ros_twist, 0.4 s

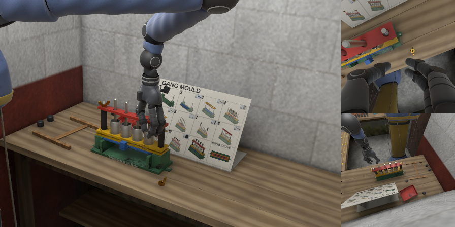R 566 -378 196, 0 -1 -100, -34 -94 1, 36, tips 0 -30 176, 15 28 178, -15 28 178. Base. Camera -565 -1238 860, 76 52 -39, 58 -81 6

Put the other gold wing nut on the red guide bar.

twist: {linear: {x: -0.024, y: -0.149, z: -0.197}, angular: {x: -0.02, y: 0.00, z: 0.63}}
gripper: {position: 0.036}
thumb: {thumb_x: 0.000, thumb_y: 0.000, thumb_z: 0.000}
index: {index_x: 0.000, index_y: 0.000, index_z: 0.000}
middle: {middle_x: 0.000, middle_y: 0.000, middle_z: 0.000}
cmd_vel: {linear: {x: 0.000, y: 0.000}, angular: {z: 0.000}}
